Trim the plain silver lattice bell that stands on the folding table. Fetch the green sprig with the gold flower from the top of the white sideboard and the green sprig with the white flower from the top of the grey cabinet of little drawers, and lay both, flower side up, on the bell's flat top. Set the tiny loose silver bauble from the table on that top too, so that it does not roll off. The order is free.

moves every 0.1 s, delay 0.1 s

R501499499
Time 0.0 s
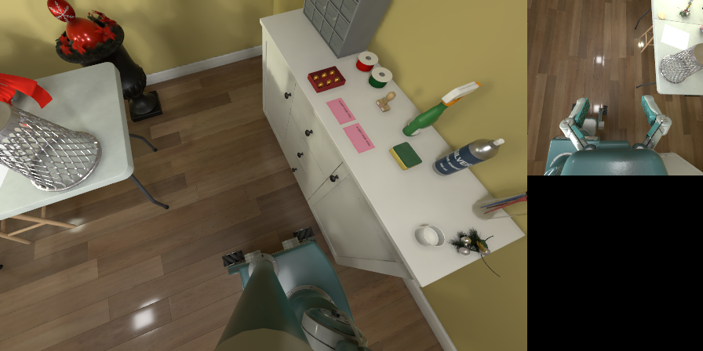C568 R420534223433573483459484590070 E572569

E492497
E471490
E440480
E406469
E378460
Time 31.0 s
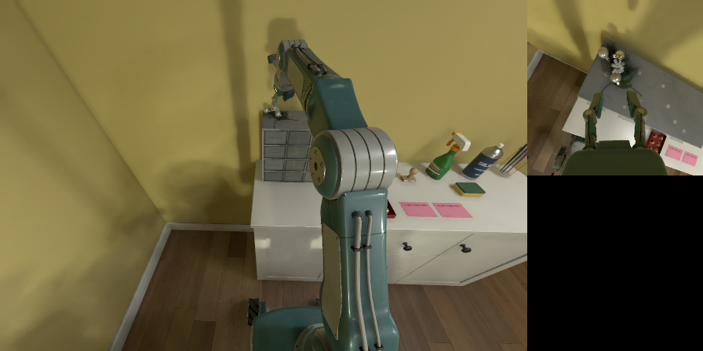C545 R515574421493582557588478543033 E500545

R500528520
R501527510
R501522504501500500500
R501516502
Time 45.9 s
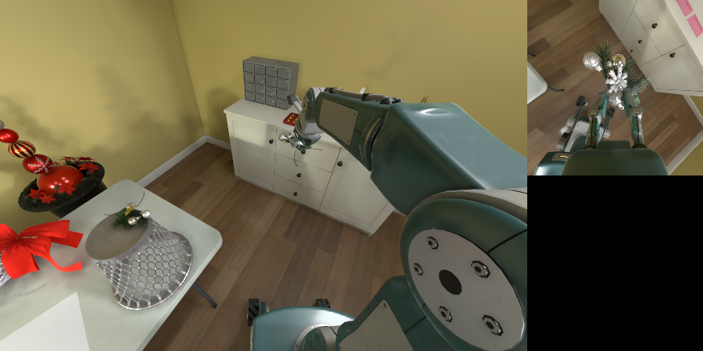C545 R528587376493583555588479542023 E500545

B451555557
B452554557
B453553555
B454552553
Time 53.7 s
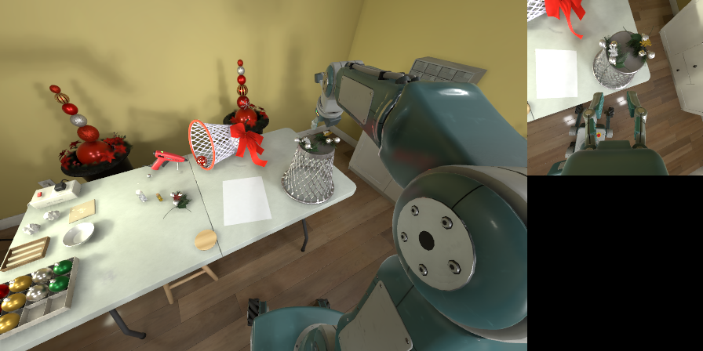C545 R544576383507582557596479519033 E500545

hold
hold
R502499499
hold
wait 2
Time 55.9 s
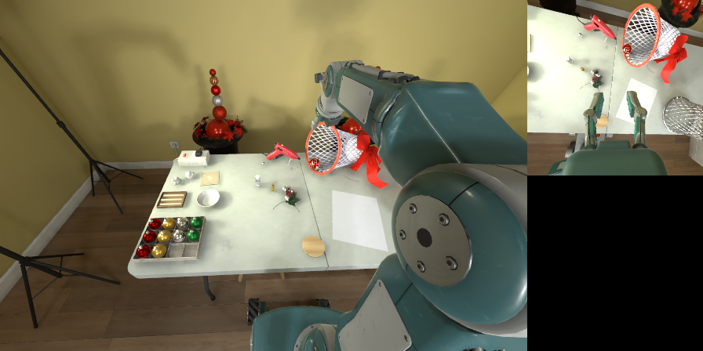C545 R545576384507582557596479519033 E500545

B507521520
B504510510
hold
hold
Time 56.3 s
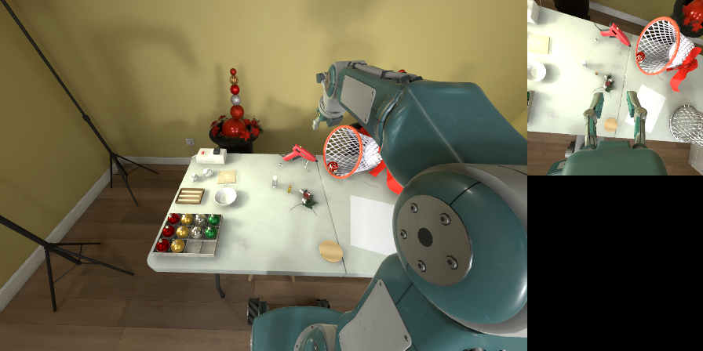C545 R546576384507582557596479519033 E500545

hold
hold
hold
hold
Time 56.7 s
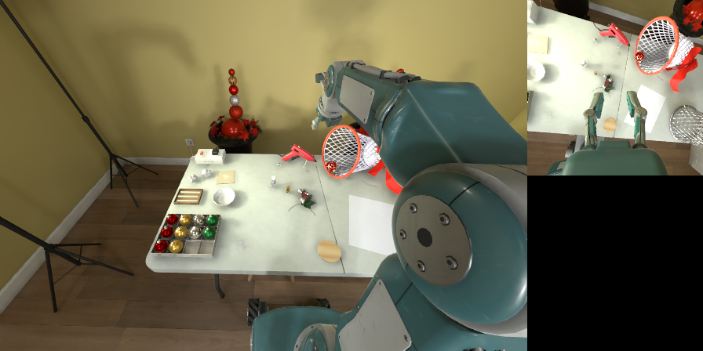C545 R545576384506582557596479519033 E500545

hold
hold
hold
R498503506500499501507
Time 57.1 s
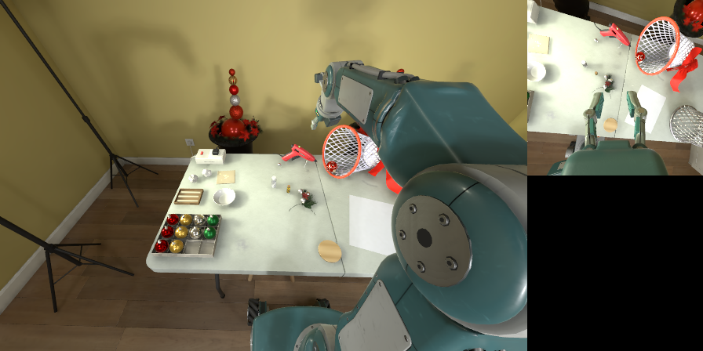C545 R545576384507582557596479519033 E500545

R495508516500497502500
R491517528500495504500
R488523537500493505500
R486531544501492506500
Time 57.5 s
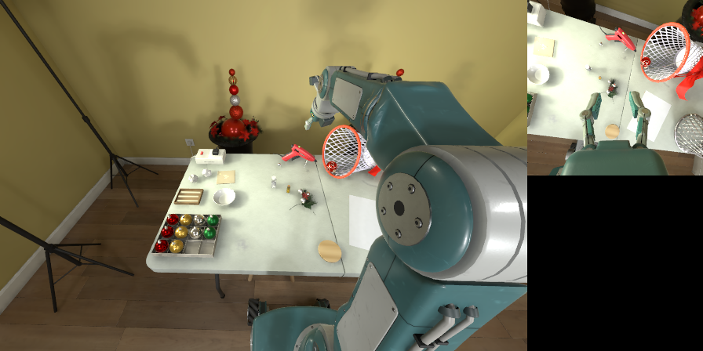C545 R541582393500582557596483524040 E500545

R485536548502492507500
R486541549502492507500
R486543547503493506500
R488546544503494506500
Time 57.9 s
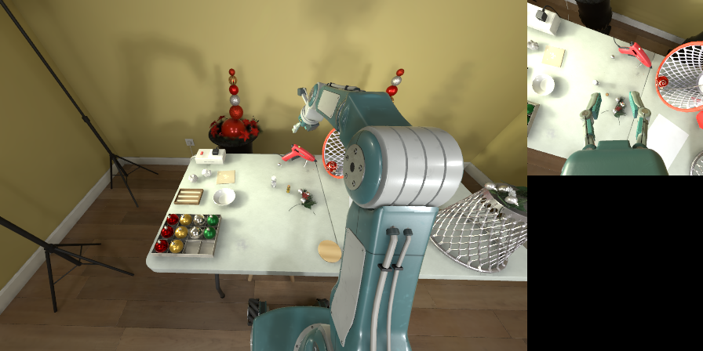C545 R535598413486581557593491535040 E500545

R489548542503495506500
R490551540504495505500
R491552537504496505500
R493555533504498505500
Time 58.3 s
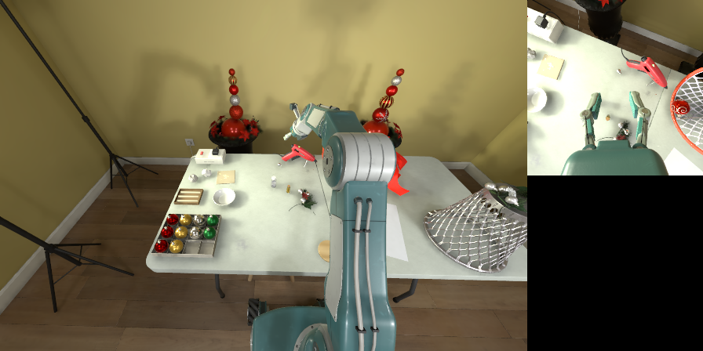C545 R530620431476577559591497542040 E500545

R495557530504498504500
R496559527504499503500
R497559524504500503500
R498556519504500503500
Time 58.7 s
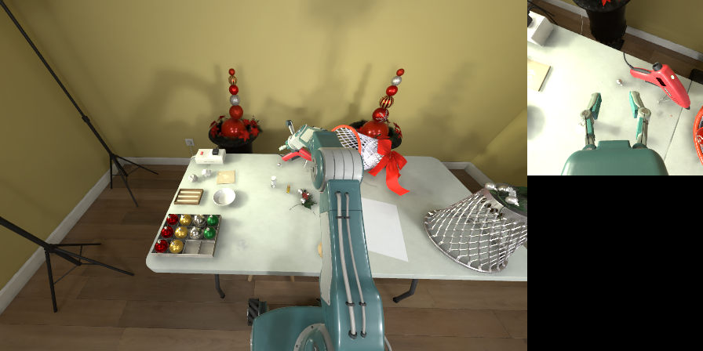C545 R528642443471573561590499543040 E500545

R499549513503500502500
R501536508502501501500
R501524505502501500500
R501511502
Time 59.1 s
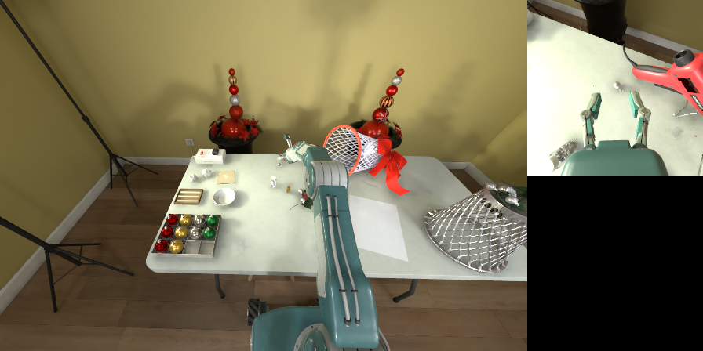C545 R527665450469570564590500543040 E500545

hold
hold
hold
R499503503
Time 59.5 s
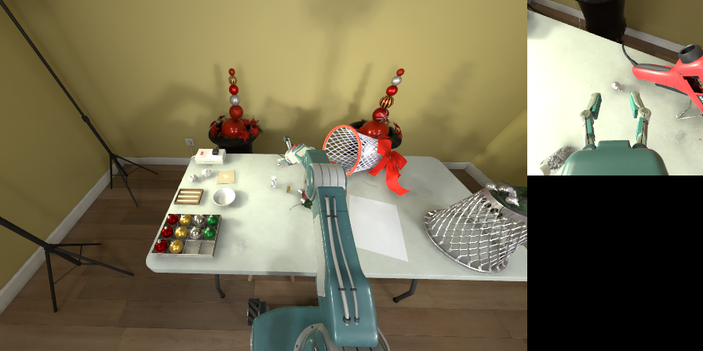C545 R527667450470570565590500543040 E500545

R497510507500500501500
R495518511
R494522514
R494523512
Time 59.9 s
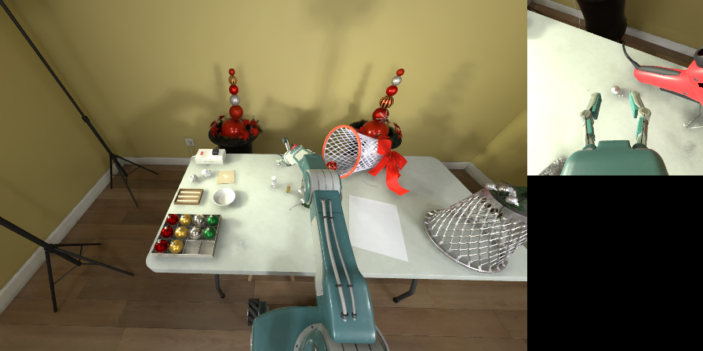C545 R525673454469570565590500543040 E500545

R496521508
R498516505
R499511503
R499505501
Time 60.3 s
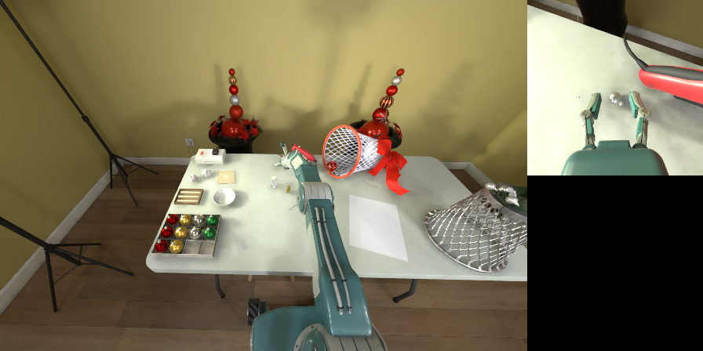C545 R524682458469570565590500543040 E500545

hold
hold
R501497498500500500475
hold
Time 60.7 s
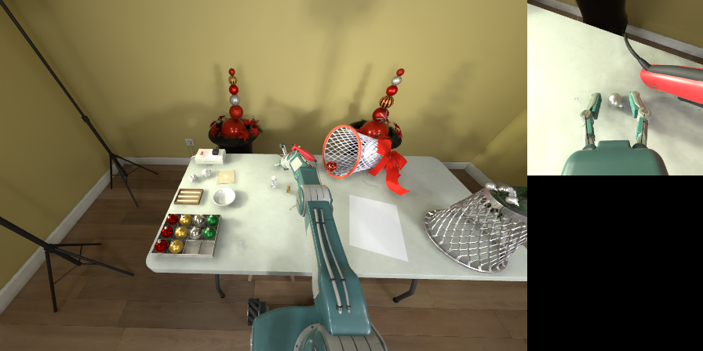C545 R523683458469569565590500543040 E500545

hold
hold
hold
hold
R501498499500500500493
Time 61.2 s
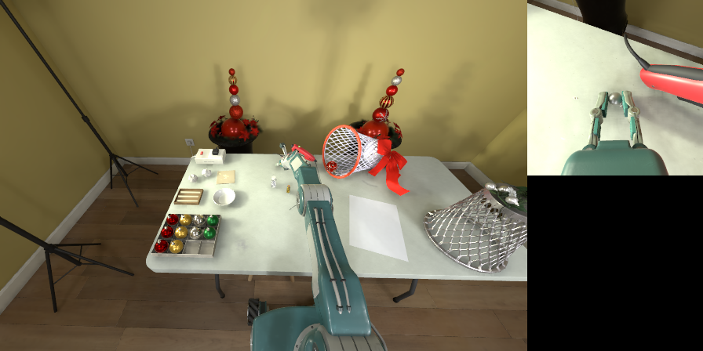C545 R524683458469570565590500543019 E500545

R501498499500500500504
hold
hold
hold
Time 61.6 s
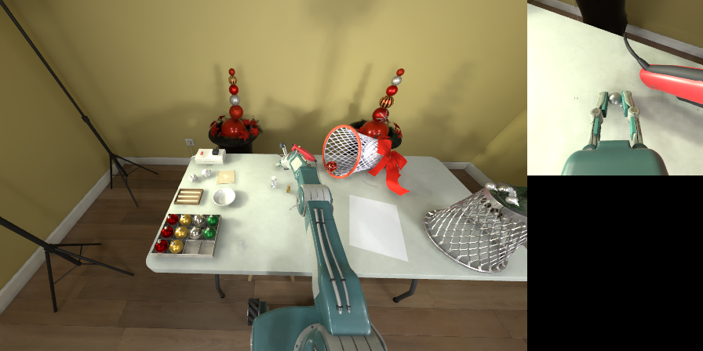C545 R524683458469570565590500543019 E500545

hold
hold
hold
R499498499
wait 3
R502491497
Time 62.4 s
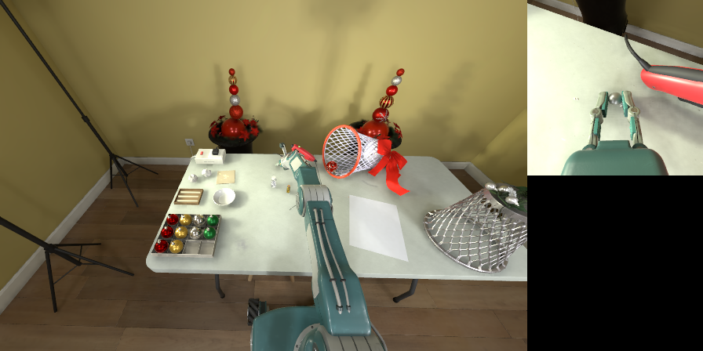C545 R523683458469570565590500543019 E500545

R502482495501500500500
R502469491
R501460486
R499448481499499500500
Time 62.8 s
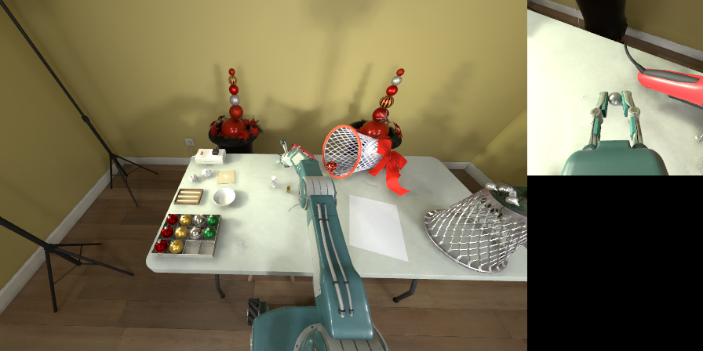C545 R524674456469569566590500543019 E500545

R497442477499497500500
R495439473499496500500
R494441470499495499500
R493442468498494499500
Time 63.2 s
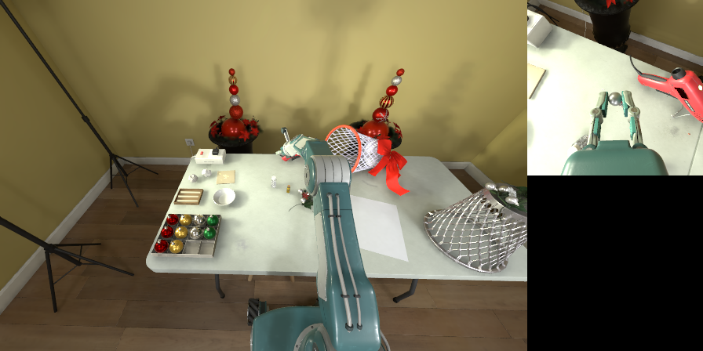C545 R522650446467569564589500546019 E500545

R493444465498494500500
R494446461498495500500
R494449458498495499500
R494451456498494499500
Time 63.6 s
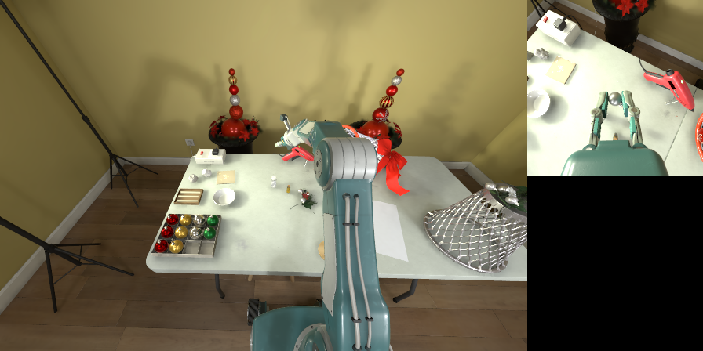C545 R519627431463571560585500553019 E500545

R495454453498494499500
R495457450498494499500
R495460447498495499500
R496464445498495499500
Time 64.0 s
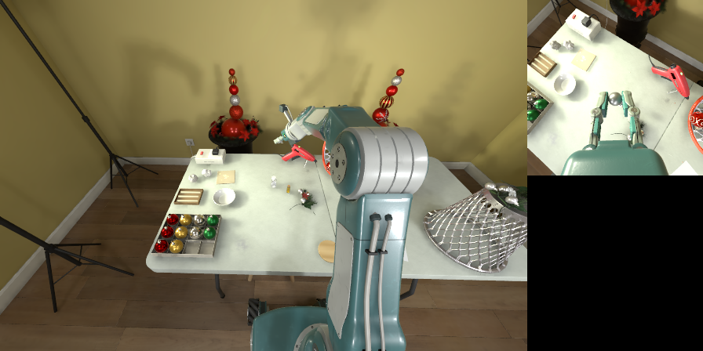C545 R516609411459573555580500560019 E500545

R496467443498494499500
R497471441498494499500
R497475440498495498500
R498480444498495498500
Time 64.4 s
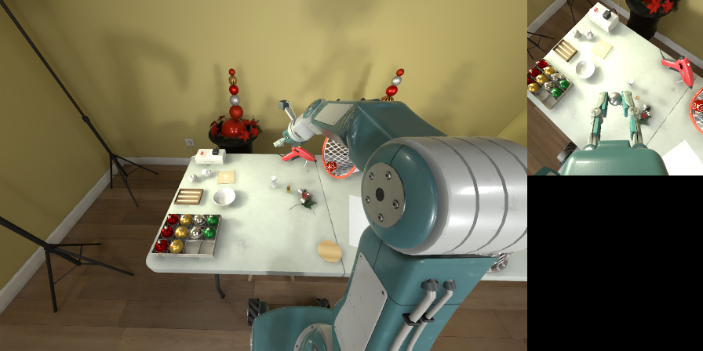C545 R515597389457574551576500565019 E500545

R499485451498495499500
R499491463498497499500
R500494475498498499500
R500496487
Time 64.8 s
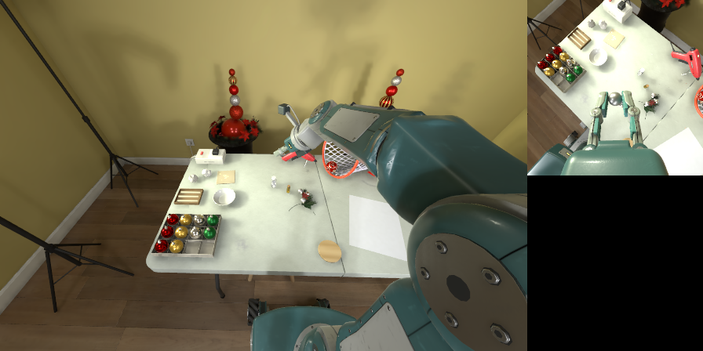C545 R513591368455576547572499569019 E500545

hold
hold
hold
hold
hold
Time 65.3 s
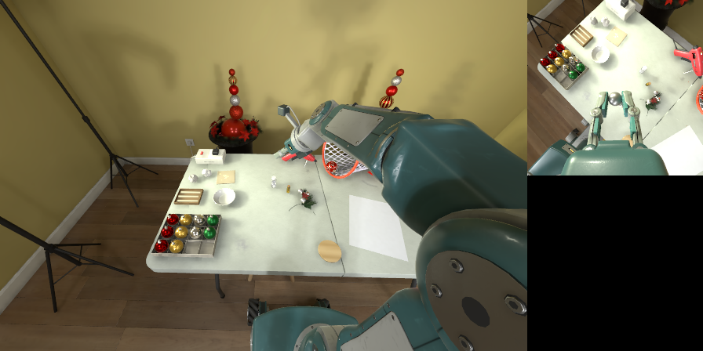C545 R513590366455577546571500570019 E500545

B499496497
B497488491
B495477484
R505498499 B493468478
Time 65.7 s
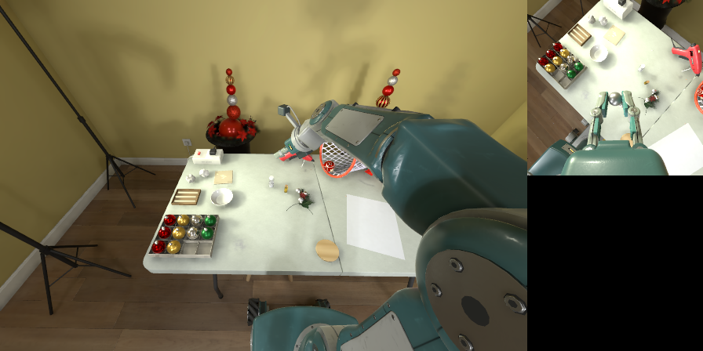C545 R514590366456577546571500570019 E500545

B491459472
B488453467
B486447462
B485443458
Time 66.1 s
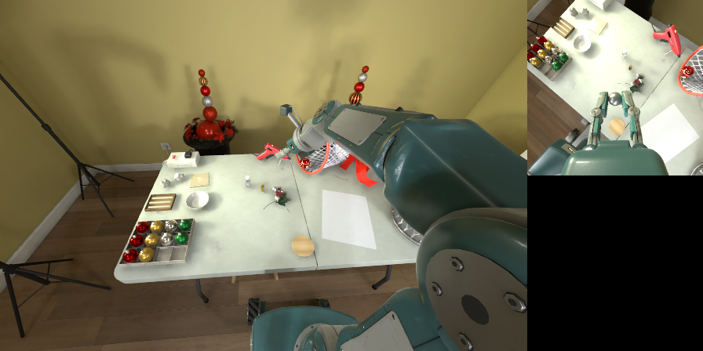C545 R515590366455577546571500570019 E500545

B484439455
B483435453
B482433451
B482433450
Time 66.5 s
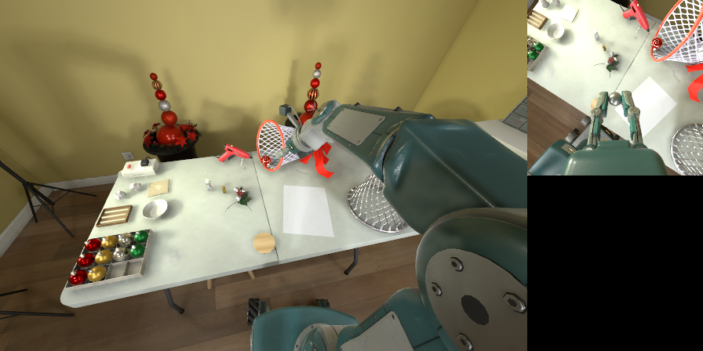C545 R514590366455577546571500570019 E500545

B482434451
B483435453
B484438455
B486443458
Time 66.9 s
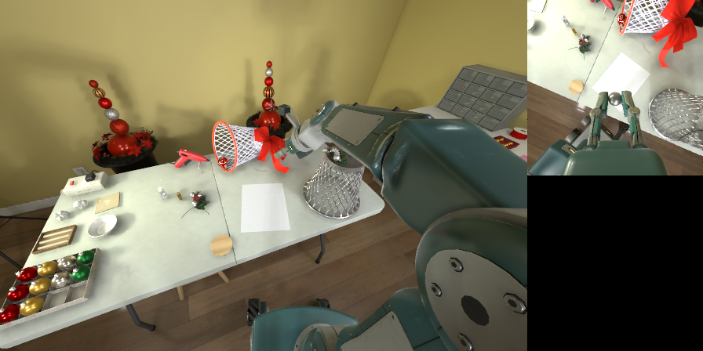C545 R513590366455577546571500570019 E500545

B487449463
B489455467
B490462472
B493470478
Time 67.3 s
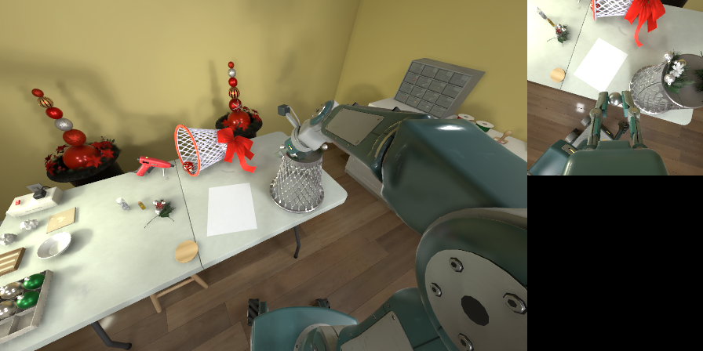C545 R513590366455577546571500570019 E500545

B495479485
B498488491
hold
hold
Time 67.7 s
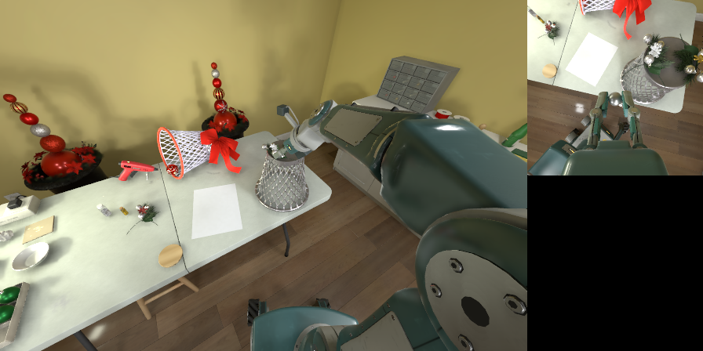C545 R512590366455577546571500570019 E500545

hold
hold
hold
hold
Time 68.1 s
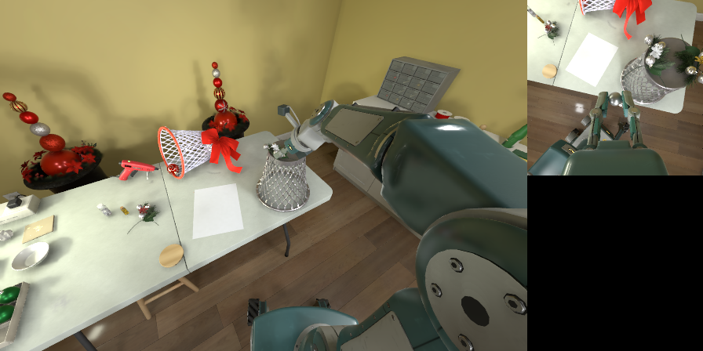C545 R513590366455577546571500570019 E500545

hold
hold
hold
R501500507
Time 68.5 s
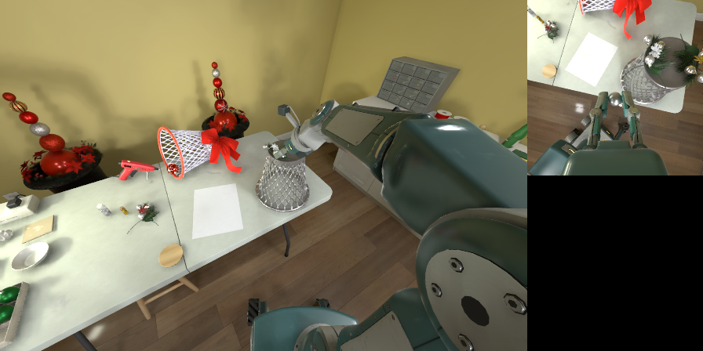C545 R513590366455577546571500570019 E500545

R502501517
R503503530
R504505540
R504506547
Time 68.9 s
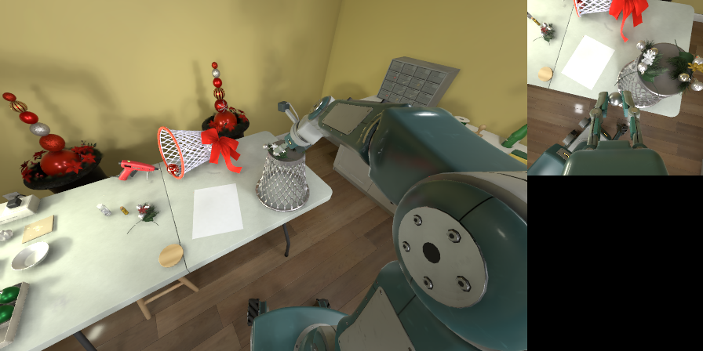C545 R514592376455577546571500570019 E500545

R504506550
R505507552
R505507553
R505506553
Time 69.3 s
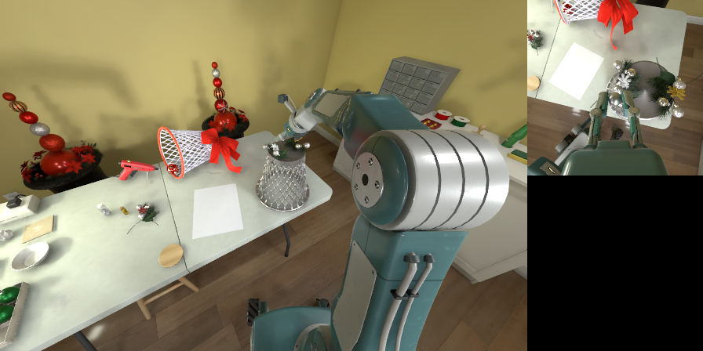C545 R516595398455577545571500570019 E500545

R504507552
R504513548
R504521541
R503530525
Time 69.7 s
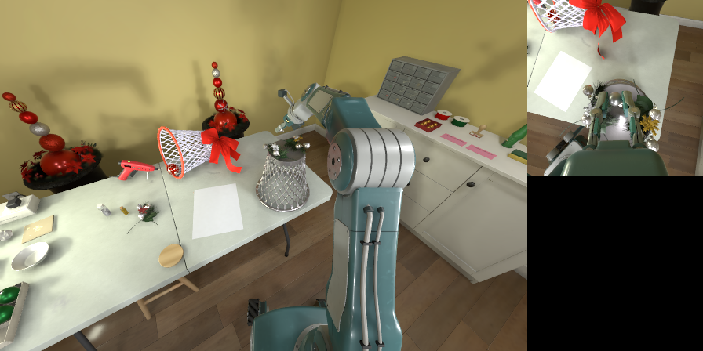C545 R517601419455577545571500570019 E500545

R501535509
R500530500
R501521498
R501508498
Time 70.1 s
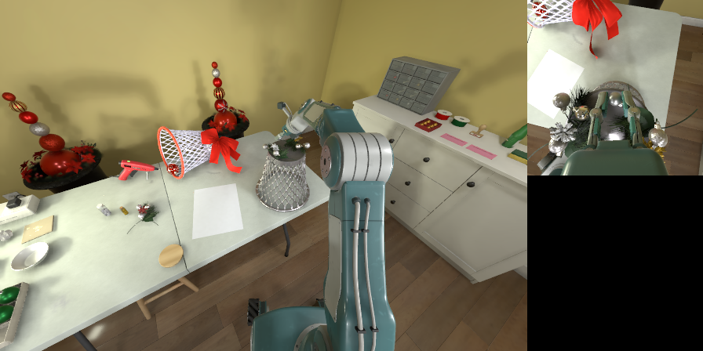C545 R517615424455577546571500570019 E500545

R501501499
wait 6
R502499498
hold
R501498499
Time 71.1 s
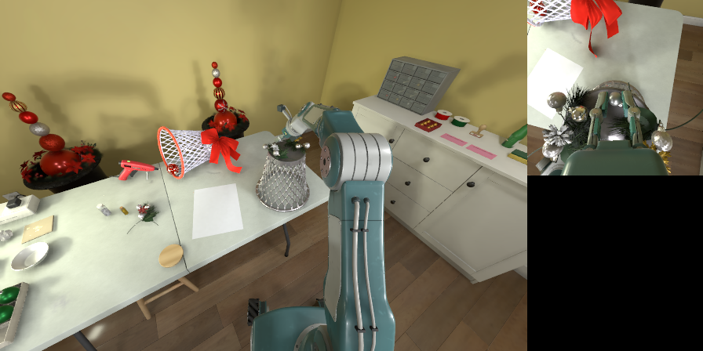C545 R518616424455577546571500570019 E500545

hold
R500499499
R500502499500499501500
R500503499
R500504499
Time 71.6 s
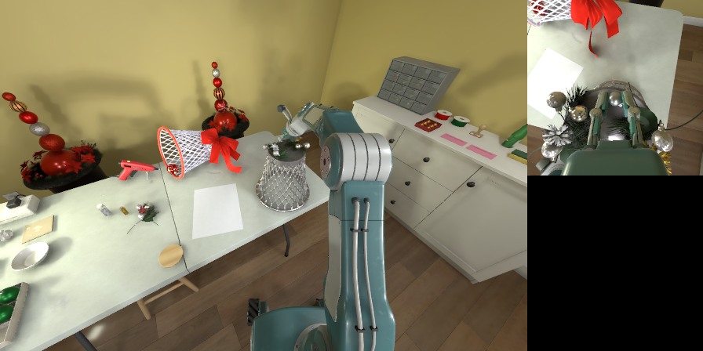C545 R517617424455577546571500570019 E500545

R500504499
R501498499
hold
hold
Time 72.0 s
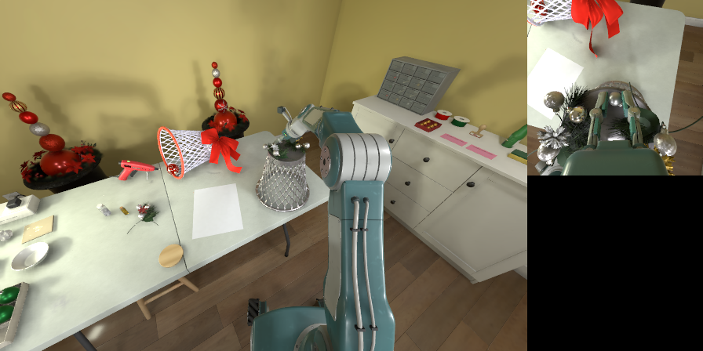C545 R517618424454576546571500571019 E500545

hold
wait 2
R500498499500500500514
hold
hold
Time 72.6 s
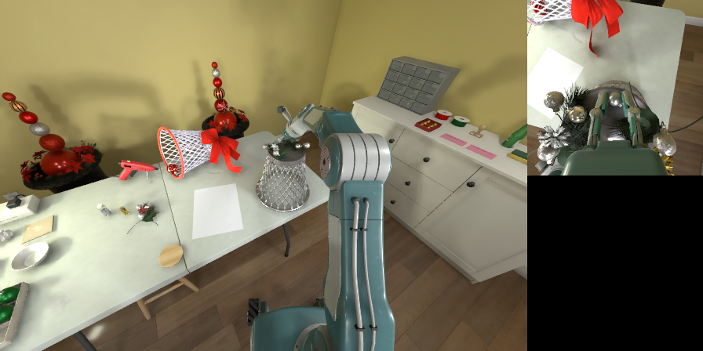C545 R517618424454576545571500571019 E500545

hold
hold
R501495499
R501488499
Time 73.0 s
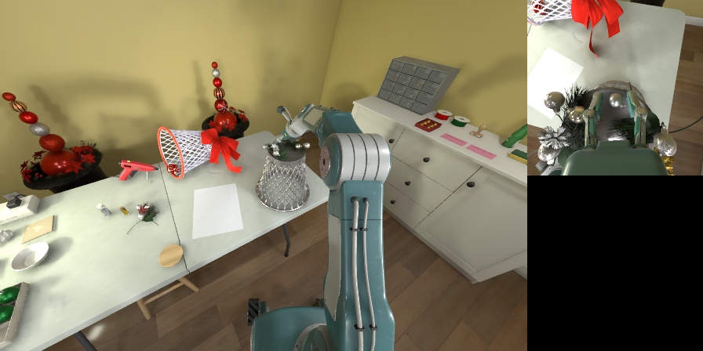C545 R517618424454577545571500571033 E500545

R501477499
R501466499
R502456496
R502449491500500500537
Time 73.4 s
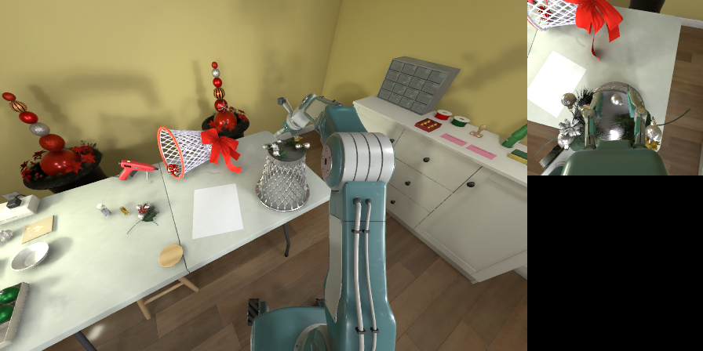C545 R517610424454577545571501571033 E500545

R503449482
R504453472
R506461463
R506469457
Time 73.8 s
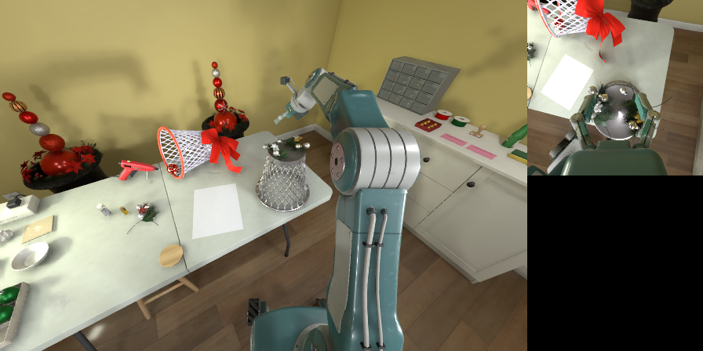C545 R518589417454577545571500571056 E500545

R506478458500500500500
R505487464
R504494477
R502497490
